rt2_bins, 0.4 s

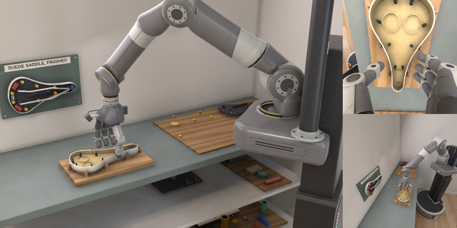R 650 106 74, 2 1 -100, 86 -51 2, 82, tips 0 -54 176, 30 53 178, 0 52 178, -30 51 178. Base. Camera -241 1350 803, 42 -83 -37, -89 -46 -1

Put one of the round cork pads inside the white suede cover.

0 128 128 145 128 128 128 116 128 128 128 128 128 128 128 128 128 128 128 128 128 128 128
